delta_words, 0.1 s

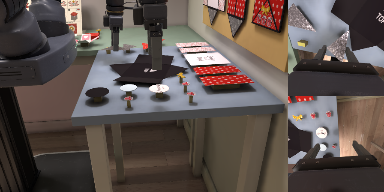R 18 172 578, 0 100 0, 6 0 -100, 110. L -126 244 996, -10 99 3, 20 5 -98, 63. Camera 313, -2 43 90, 100 4 0

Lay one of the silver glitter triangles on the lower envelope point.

R right 0 L right 9 down 1 near 34 tipaway 3 ccw 23 close 3
